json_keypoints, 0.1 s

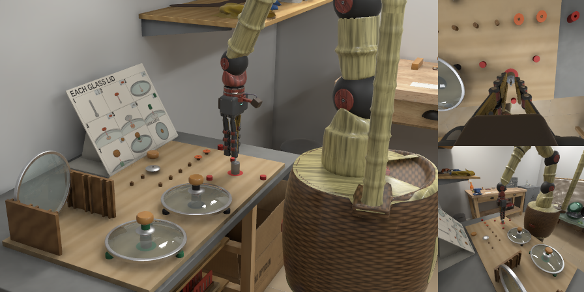R 417 -241 95, -1 0 -100, -23 -97 0, 18. Base. Camera -52 1391 772, 28 -89 -37, -95 -30 1
{"arm": {"points": [417.6, -241.0, 214.9, 421.3, -222.3, 94.9, 412.6, -259.3, 94.9]}, "base": [0.0, 0.0, 0.000]}

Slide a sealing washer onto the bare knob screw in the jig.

{"arm": {"points": [433.0, -247.6, 240.6, 438.7, -219.1, 120.6, 425.9, -275.6, 120.6]}, "base": [-0.1, -0.1, 0.000]}
